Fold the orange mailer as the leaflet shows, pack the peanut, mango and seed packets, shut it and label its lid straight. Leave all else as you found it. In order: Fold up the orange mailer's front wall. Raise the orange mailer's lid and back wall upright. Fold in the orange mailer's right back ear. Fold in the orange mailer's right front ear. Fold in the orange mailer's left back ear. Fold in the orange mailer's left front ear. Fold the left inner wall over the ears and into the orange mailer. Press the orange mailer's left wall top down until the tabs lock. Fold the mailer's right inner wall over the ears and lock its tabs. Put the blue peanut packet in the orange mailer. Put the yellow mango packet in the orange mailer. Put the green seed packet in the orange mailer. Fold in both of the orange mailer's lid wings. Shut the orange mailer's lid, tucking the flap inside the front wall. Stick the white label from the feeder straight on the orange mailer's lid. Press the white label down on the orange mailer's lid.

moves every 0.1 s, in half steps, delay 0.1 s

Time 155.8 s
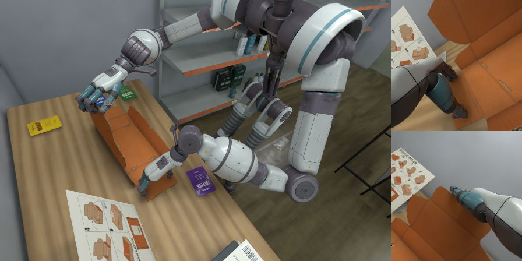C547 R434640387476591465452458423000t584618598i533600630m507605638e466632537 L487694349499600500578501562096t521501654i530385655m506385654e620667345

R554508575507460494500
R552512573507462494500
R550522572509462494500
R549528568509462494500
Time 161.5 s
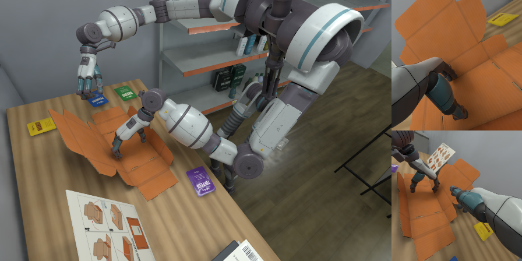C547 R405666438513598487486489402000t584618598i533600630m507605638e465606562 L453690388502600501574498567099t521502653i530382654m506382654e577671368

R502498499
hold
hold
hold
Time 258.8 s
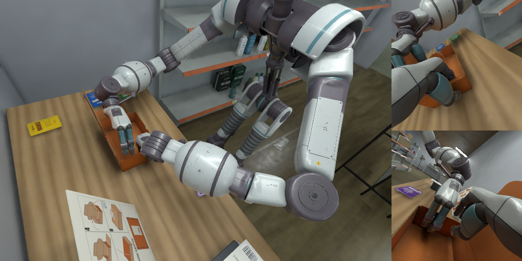C547 R455676374522586454536449422033t521532653i530585654m505585654e480655516 L473690377500600500560500420004t521452651i529429653m506428652e588620309

L497516503484500488500
L499514502
L498510501499500498500t503481494i501513496
L500506500
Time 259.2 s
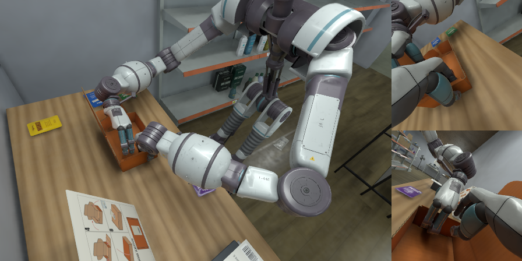C547 R455676374522586454536449422033t521532653i530585654m505585654e480655517 L473690377505600493560492421004t521454651i529430652m507429651e584619309

L500506500502500501500
L500508500
hold
hold
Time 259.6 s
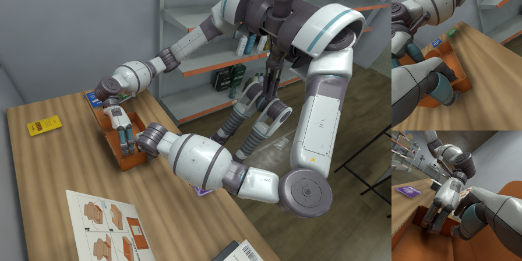C547 R455676374522586454536449422033t521532653i530585654m505585654e480655516 L473690377504600494560493421004t522454652i531430653m507429652e584619309

hold
hold
R498500499
hold
R498500499
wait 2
R499508498500502500500
R501514496500504500500
R503518495500506500500
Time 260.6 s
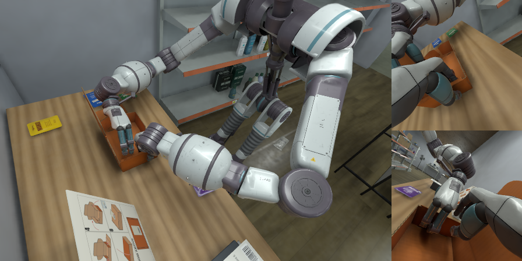C547 R455677374521586454536449422033t521532653i530585654m505585654e480655516 L473690377504600494560493421004t522454652i531430653m507429652e584619309

R503518495500506500500
R501518498
R498516501
R498514501
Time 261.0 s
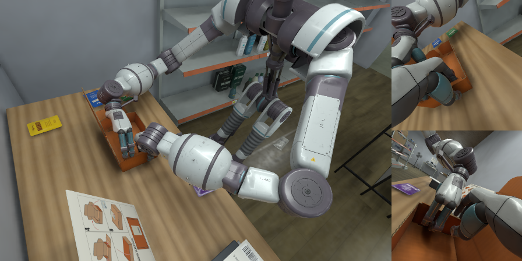C547 R455680373520586453533449421033t521532653i530585654m505585654e482657517 L473690377504600494560493421004t522454652i531430653m507429652e584619309

R498518501 Lt502480492m500507496
R498524499m500498500
R498526499i500499500m501497501
R499526498m500495501
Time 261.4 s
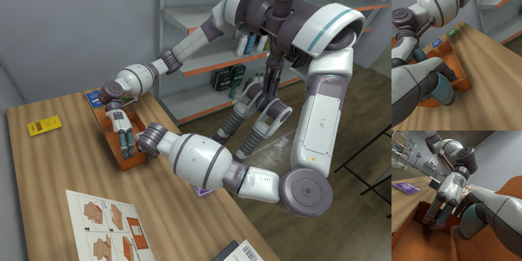C547 R455681374520585452534448422034t521532653i530585655m506588654e483657517 L473690377504600494560493421004t521454652i531430653m506429651e584619309

hold
Rm500492500
Rm500491499
Ri501497500m500490499
R498526499m500489498
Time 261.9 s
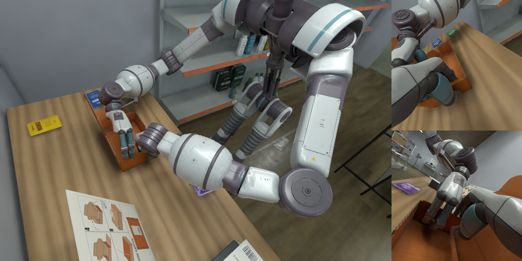C547 R455681373520585451533447422036t521532653i530586655m506590656e483658517 L473690377504600494560493421004t521454651i531430653m506429651e584619309

R498530501m500488498
R498534501i500497500m500487497
R498538501m500486497
R496542501m500485497
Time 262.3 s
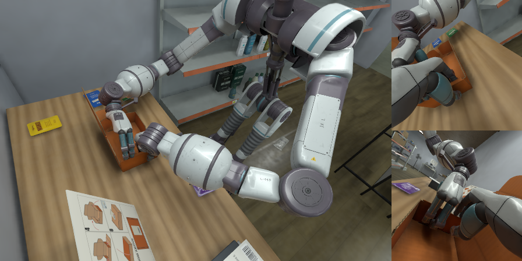C547 R455682373520584450534446423035t521532653i530585655m506589656e484658517 L473690377504600494560493421004t521453651i531430653m506429651e584619309

R496544501m500484496
R496544501i500496499
Ri499495499m500482495 Lt503481493m500508496
Rm500481495
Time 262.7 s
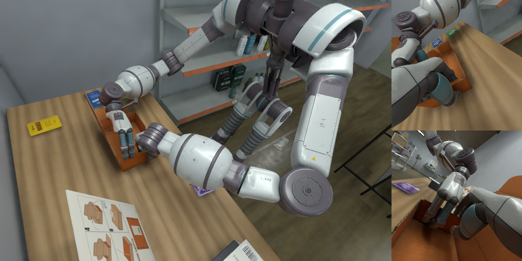C547 R455682374520583449534445424036t521532653i530586655m506590656e484659517 L473690377504600494560493421004t521453651i530430653m506429651e584619309

Ri500494499m500479494
R496540501m500479494
R498530499i500493500m500478494
R498518499m500477493
R498506499m501477493
R498494501m501478493
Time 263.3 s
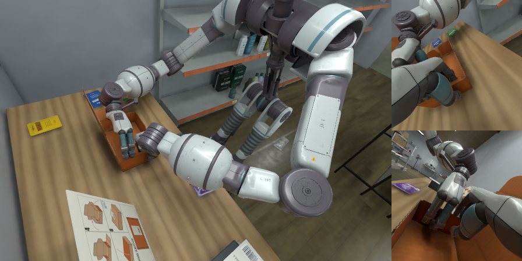C547 R455681373520584450534446423033t521532653i530583655m505587655e484659516 L473690377504600494560493421004t521453651i530430653m506429651e584619309

R497482505i500498499e481480507
R499472504i500502500
R497478503i500504500m500500499 Lt504481493i499511495m501510495
Ri500504500m500514504
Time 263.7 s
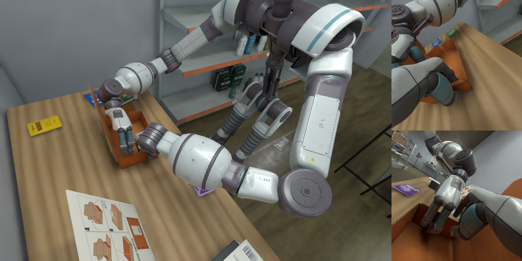C547 R455676374520586453533449421021t521532653i530581654m506566649e480655518 L473690378504600494560493420004t521454651i531431653m506427652e584619309

Rm500516505
Rm500512504
hold
hold
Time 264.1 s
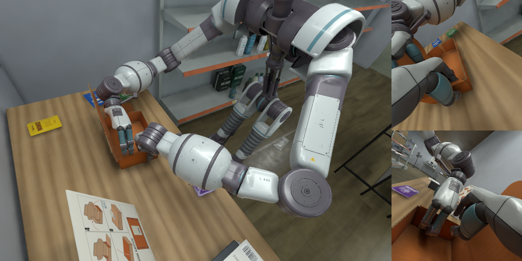C547 R455676374520586453533449421031t521532653i530584654m506582654e480655518 L473690377504600494560493420004t521454651i530431653m507427651e584619309

Rm500501500
R502506499
hold
hold
hold
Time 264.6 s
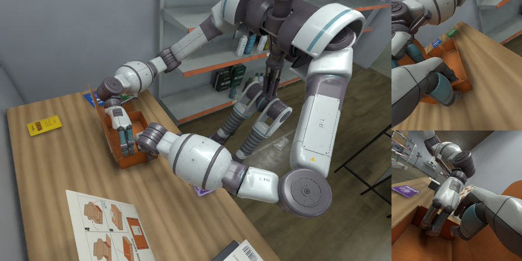C547 R455676374520586453533449421032t521532653i530584654m506584654e480655518 L473690378504600494560493420005t521454652i530431653m507428651e584619309

L500506500t504486495i499508497m500508496
Lt501495499i500503499m500503499
L501504502t500501500i500499500m500499500
L501502502
Li500499500m500499500
Lt500500499i500499500m500499500
Lt500502500i500497500m500497500
Lt500503500i500496500m500496500
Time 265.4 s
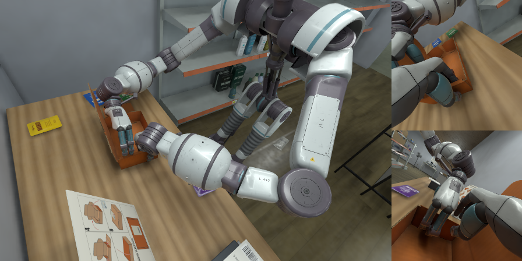C547 R455676373520586453533449421032t521532653i530584654m506584654e480655518 L473690378504600494560493420010t520457652i530428653m507425652e584619309

Lt501503500i500496500
Lm500498500
hold
Lt500499500
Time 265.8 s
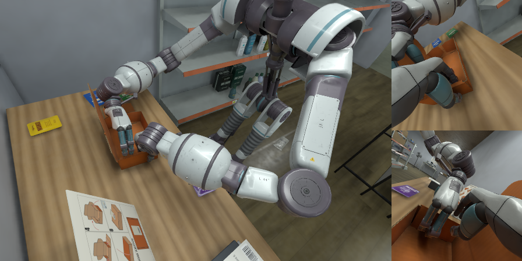C547 R455676374520586453533449421032t521532653i530584654m506584654e480655518 L473690378504600494560493420018t521460652i530424653m507421652e584619309

Li500501500
Lm500501500
R500498506500502500500t500498500i500503500m500502500 Li500502500
R494486533502516499500t500494500i500506500m500506500 Lt500499500
R491474560501530498500t500491500i500509500m500509500 L500502500m500502500
R490468575499536498500t500489500i500510500m500510500 Lt500498500
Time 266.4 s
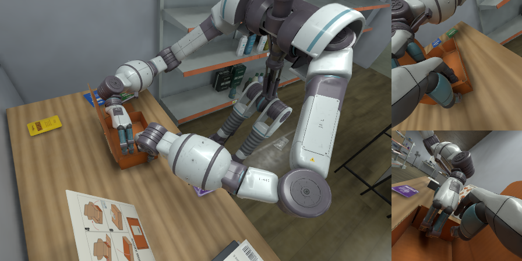C547 R454675376518586453530450419037t521530653i530587654m506587654e481655522 L472690378504600495560493420017t521460652i530425653m507421652e584619309

R489470575498536494500t500489500i500511500m500510500 Li500501499
R487478563496534486500t500491500i500508500m500508500 Lt500498499
R484490552494528479500m500505500 Lm501501499
R484500541493522473500 Lt500498499i500501500
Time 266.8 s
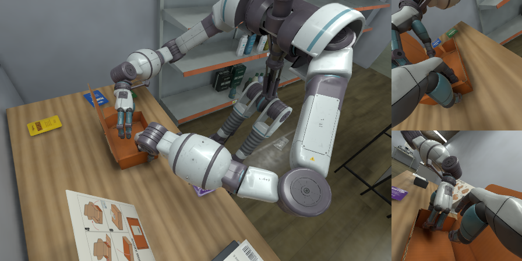C547 R451669393509585448502448415064t521516653i530600654m506600654e488652545 L473690378504600494560493420016t521460652i530425653m507422652e584619309

R482506534492520469500 Lt500498499
R483510531493518467500 Lm500501500
R485510531493518467500
R485508529491518467500 Lm499501500
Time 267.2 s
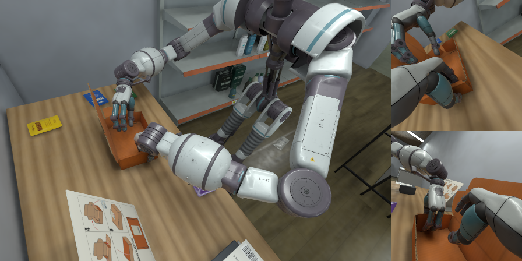C547 R448669400520579442477446419067t521514653i530601654m506601654e494653552 L473690378504600495560493420015t521460651i530425653m508422652e584619309

R487510528491516467500 Lt500497500
R487510530491516467500
R485510531491518467500
R485510531492518469500 Lt500497499
